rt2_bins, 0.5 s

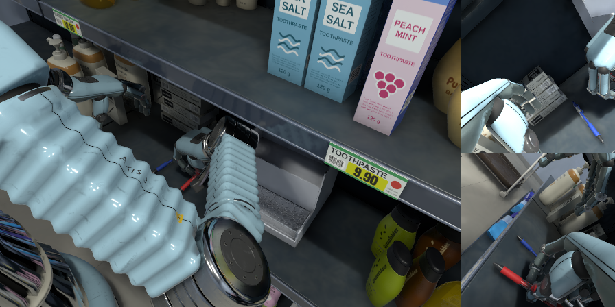R 494 -117 460, 20 -12 -97, 12 99 -9, 6, tips 17 75 126, 26 96 128, 7 97 127, -9 64 58, -22 63 51. L 429 54 555, 0 0 -100, -100 0 0, 108, tips 16 -23 126, 25 -155 127, 6 -155 127, -11 -156 122, -28 -156 103. Camera 100 -531 1041, 57 46 -68, 64 -77 3

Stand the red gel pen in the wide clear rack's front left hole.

0 118 129 154 121 59 134 255 128 128 128 128 128 128 128 128 128 127 128 127 128 128 128 128 127 128 128 128 128 0 128 128 128 128 128 128 128 128 128 128 128 128 128 128 128
